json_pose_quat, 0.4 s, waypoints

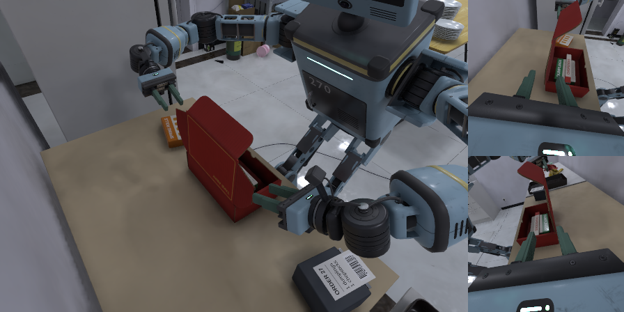R 588 -245 188, 1 95 -31, 100 -1 -1, 42. L 610 201 211, 14 -90 -41, -98 -7 -18, 42. Base. Camera 906 440 684, -46 -55 -70, -79 62 3
{"right": {"position": [0.588, -0.245, 0.188], "rotation": [0.415, -0.577, -0.569, -0.414], "gripper": 0.042}, "left": {"position": [0.610, 0.201, 0.211], "rotation": [0.313, 0.580, -0.607, 0.445], "gripper": 0.042}, "base": [0.000, 0.000, 0.000]}

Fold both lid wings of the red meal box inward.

{"right": {"position": [0.611, -0.233, 0.185], "rotation": [0.458, -0.541, -0.530, -0.466]}, "left": {"position": [0.616, 0.192, 0.197], "rotation": [0.381, 0.593, -0.604, 0.372]}}
